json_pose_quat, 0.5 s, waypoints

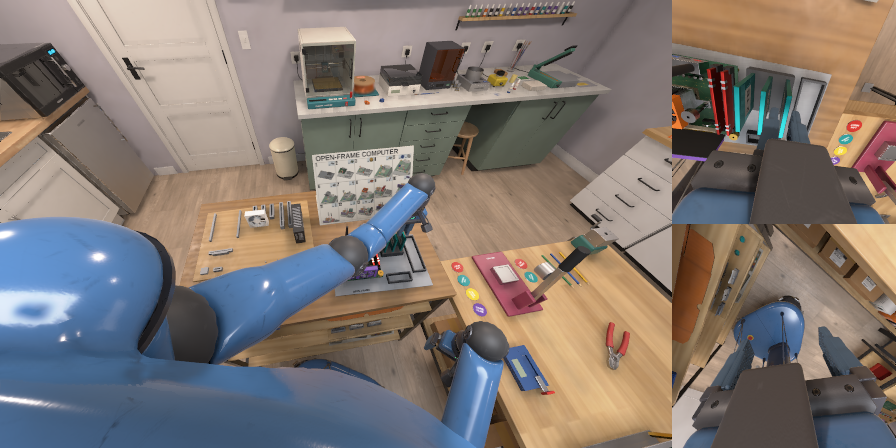R 300 -240 896, 0 0 -100, -26 -97 0, 94. L 648 -41 971, 0 0 -100, 44 -90 0, 17. Base. Head 20 52. Camera 101 25 1644, 58 21 -79, 34 -94 0
{"right": {"position": [0.300, -0.240, 0.896], "rotation": [0.001, 0.991, -0.132, 0.000], "gripper": 0.094}, "left": {"position": [0.648, -0.041, 0.971], "rotation": [0.001, -0.974, -0.228, -0.002], "gripper": 0.017}, "base": [0.000, 0.000, 0.000], "head": [0.349, 0.909]}

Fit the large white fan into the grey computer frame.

{"left": {"position": [0.637, 0.029, 1.018], "rotation": [-0.006, -0.991, -0.135, -0.014], "gripper": 0.038}, "base": [0.000, 0.000, -0.001], "head": [0.347, 0.909]}
